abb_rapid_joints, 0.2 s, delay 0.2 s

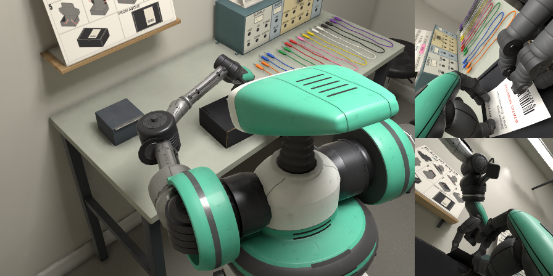R joints 47 71 -81 122 -80 -62 135, 515 -185 957, 93 24 -27, 26 6 96, 21, tips 15 26 124, 24 62 125, 6 62 126, -10 41 62, -22 40 56. L joints 91 0 -84 61 67 -50 -6, 615 -165 939, 31 8 -95, -41 91 -5, 30, tips 14 -26 124, 23 -69 125, 6 -72 125, -10 -40 65, -22 -40 59. Torso joints 231. Base. Camera -447 402 1862, 67 -29 -68, -40 -92 0
T_ROB_R: MoveAbsJ [47.4,70.7,-81.2,121.6,-79.8,-61.6,134.5], vmax, fine, tool0;
T_ROB_R: g_MoveTo 20.7;
T_ROB_R: Set_thumb [14.8,26.3,123.5];
T_ROB_R: Set_index [23.9,62.0,125.3];
T_ROB_R: Set_middle [6.2,62.0,125.5];
T_ROB_R: Set_ring [-10.0,40.5,61.8];
T_ROB_R: Set_little [-22.1,39.9,56.0];
T_ROB_L: MoveAbsJ [91.1,-0.1,-83.9,60.9,67.1,-50.4,-6.4], vmax, fine, tool0;
T_ROB_L: g_MoveTo 29.7;
T_ROB_L: Set_thumb [14.3,-25.8,123.7];
T_ROB_L: Set_index [22.8,-69.3,124.8];
T_ROB_L: Set_middle [6.2,-71.7,125.0];
T_ROB_L: Set_ring [-9.5,-40.3,64.9];
T_ROB_L: Set_little [-21.6,-39.5,58.5];
Set_torso [230.8];
Set_base [0.0,0.0,0.0];

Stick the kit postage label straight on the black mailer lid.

T_ROB_R: MoveAbsJ [45.1,81.8,-81.2,130.1,-80.1,-63.3,137.2], vmax, fine, tool0;
T_ROB_R: g_MoveTo 15.8;
T_ROB_R: Set_thumb [14.7,31.4,124.6];
T_ROB_R: Set_middle [6.2,62.1,125.5];
T_ROB_R: Set_ring [-10.0,40.5,65.2];
T_ROB_R: Set_little [-21.0,39.8,58.3];
T_ROB_L: MoveAbsJ [90.6,-0.4,-84.3,60.0,67.3,-50.4,-7.1], vmax, fine, tool0;
T_ROB_L: g_MoveTo 34.7;
T_ROB_L: Set_thumb [15.3,-21.8,124.5];
T_ROB_L: Set_index [23.7,-71.3,125.5];
T_ROB_L: Set_middle [6.2,-71.2,125.1];
T_ROB_L: Set_ring [-9.5,-40.3,65.0];
T_ROB_L: Set_little [-21.2,-38.8,57.8];
